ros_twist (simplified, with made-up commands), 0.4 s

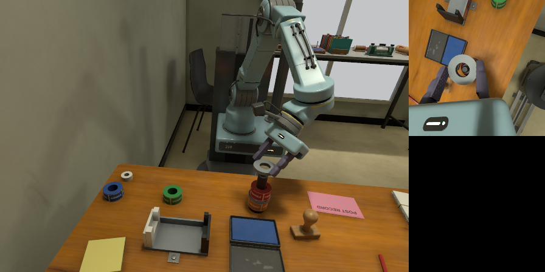R 633 2 142, 31 -57 -76, -87 -50 1, 53. Camera 1127 -105 465, -87 -5 -49, -9 100 5

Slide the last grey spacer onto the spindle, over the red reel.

twist: {linear: {x: 0.000, y: 0.002, z: -0.084}, angular: {x: 0.00, y: 0.00, z: 0.00}}
gripper: {position: 0.045}
